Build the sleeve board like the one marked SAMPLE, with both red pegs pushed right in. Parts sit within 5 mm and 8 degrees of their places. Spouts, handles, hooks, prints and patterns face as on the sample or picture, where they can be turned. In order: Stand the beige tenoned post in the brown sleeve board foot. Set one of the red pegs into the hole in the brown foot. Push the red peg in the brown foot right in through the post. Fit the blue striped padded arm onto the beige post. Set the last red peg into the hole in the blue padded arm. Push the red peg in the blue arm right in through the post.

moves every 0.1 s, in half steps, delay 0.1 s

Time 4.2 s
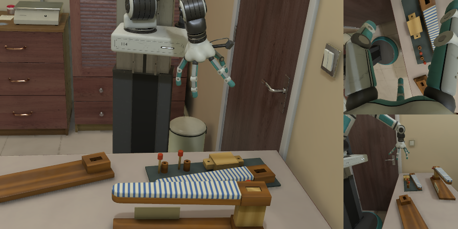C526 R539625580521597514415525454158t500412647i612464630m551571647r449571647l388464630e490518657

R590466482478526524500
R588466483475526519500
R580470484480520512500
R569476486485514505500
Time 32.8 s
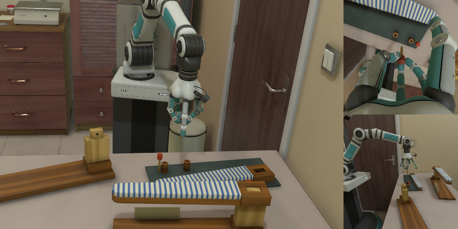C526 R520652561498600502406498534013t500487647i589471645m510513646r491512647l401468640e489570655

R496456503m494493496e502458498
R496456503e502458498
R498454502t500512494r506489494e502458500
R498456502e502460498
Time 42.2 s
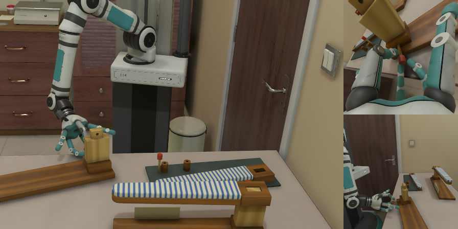C526 R436696575556535425480594529031t500477647i607465635m514520647r486519647l393465634e424578648

R496498515507496503500l495498495
R493498517511490506500
R492496514518482511500i505498495m499499500r501499500
R491496510523478514500t500504500m497496500r503497500
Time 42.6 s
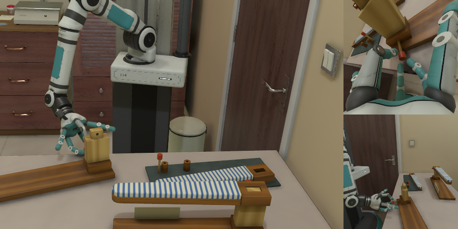C526 R435696577559542431475591534030t500477647i609465633m514519647r486518647l388463630e424576649

R489494508527474516500t500505500m497495500r504496500
R487494508529472515500t500505500m496495500r504495500
R485496507529472515500t500505500
R487498504527472518500t500503498m498497498r502497498
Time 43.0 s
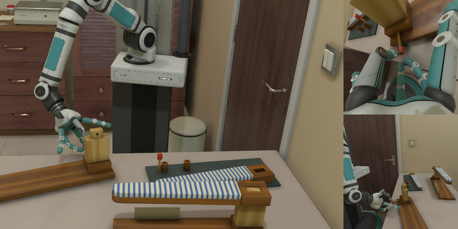C526 R432696580565563457456577546018t500483647i609464633m510514647r490514647l388463629e428572650

R486496502527472518500t500508496i501500499m495493496r505493496l504501503
R486496502527474516500t500500501i504499497m499499499r500499499l499500500
R486500500525476514500t500502500i503499497m498498499r501498499l501500501
R490504500518482509500t500504498i499500500m497496498r503496498l504501503
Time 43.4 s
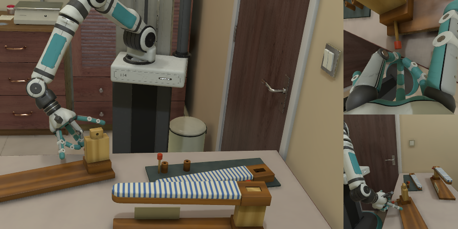C526 R429696581563576484438561549010t500486646i611464631m507510645r492510645l388463630e431573647

R493508497511488506500t500499501i502499498m501502502r499502502l499500499
R496508499507494503500m502503502
R500506500506498499500
R502506502505500495500i501500499
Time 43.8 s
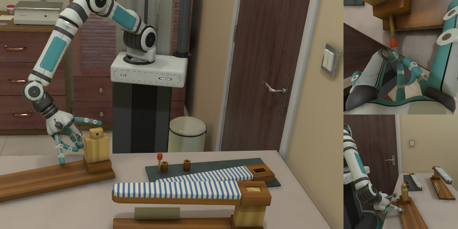C526 R428698580561579492434557549012t500486646i612463629m508511646r491511646l388464630e431576644

R503508504507502491500
R501510504508506488500
R501512504510506486500
R503514506512506486500
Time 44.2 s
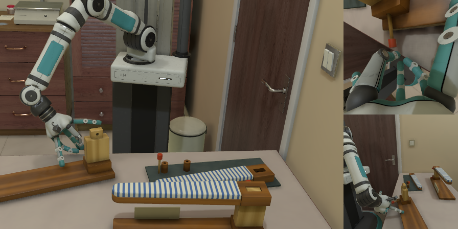C526 R428699581567574494440559553013t500485647i613458627m509512647r491512647l388463629e428581642

R503516504514506487500i499506503
R503518504514504489500i499510504
R505518503515504491500i499513505
R504518501517504493500i499516506
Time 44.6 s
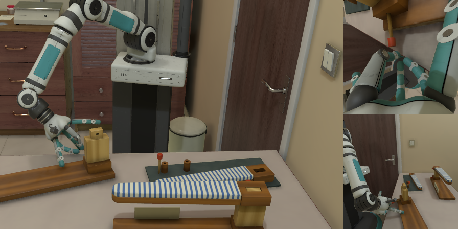C526 R428700581571570493444562555013t500485647i613452625m509512647r491512647l388463629e426583642

R504516501i500517506
Ri500519506
Ri499521507
Ri501521506
Ri500523506
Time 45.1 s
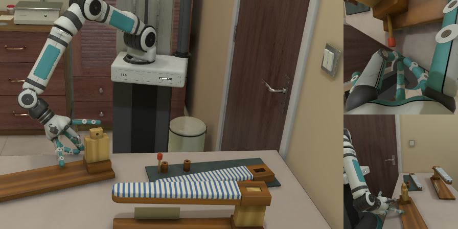C526 R428700581571570492444563554013t500485647i612453626m509512647r491512647l388463629e426583642

R509514503523506492500i501523505
R513512502525512492500i499524506
R516512501525514492500i499525507
R520514501525518492500i499526507
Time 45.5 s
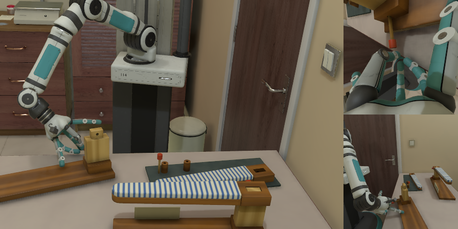C526 R429699580571569490447563557013t500485647i611456628m509512647r491512647l388463629e427582642

R523516502525520492500i499526506
R524518500523522490500i498523506
R524518498523522490500i499524505
R522518496523524490500t500495502i499524505
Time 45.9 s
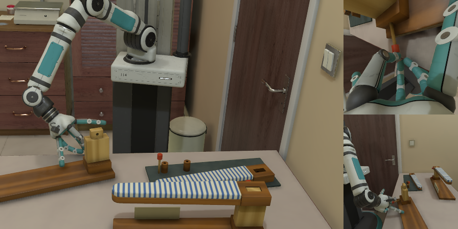C526 R433699579570569482455563563010t500489644i613457626m509512647r491512647l388463629e429578644

R524518496523524490500t500494503i498526506
R521516494522524488500t500492504i499526505
R521518494522526488500t500491504i499527505
R521518494522526488500t500490505i499528505
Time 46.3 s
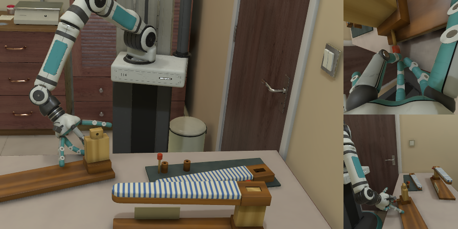C526 R437698577568568473463563568010t500489644i614458626m509512647r491512647l388463629e431575645

R521518494522526486500i499529505
R521520494522526486500t500491504i499530505
R521520494522526486500t500491504
R521520492520526484500t500491504i498531506
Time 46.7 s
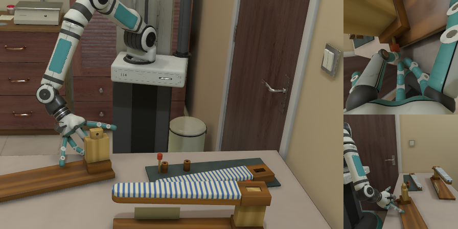C526 R440698574563569464473563573012t500486646i613459627m509512647r491512647l388463629e434572645

R521520492520526484500t500491504
R519520493519524482500
R517520493519524482500i497531507
R513520496519520482500i497532507
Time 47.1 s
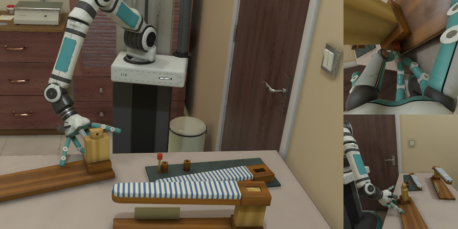C526 R443698571559568456483563575012t500487646i614459627m509512647r491512647l388463629e436570646

R514520498519516482500i497532507
R512522500517514483500t500487506i496532507
Rt500485506i496533508
R507522505517506483500t500483507
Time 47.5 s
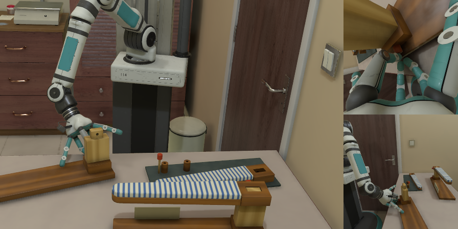C526 R443698570556568453488563576010t500490644i613459628m509512647r491512647l388463629e437569646

R503522508517500483500t500482507i496533508
R500522510517496483500i498532506
R498522513517494483500t500483507i497532507
R498520511519496482500i497533507
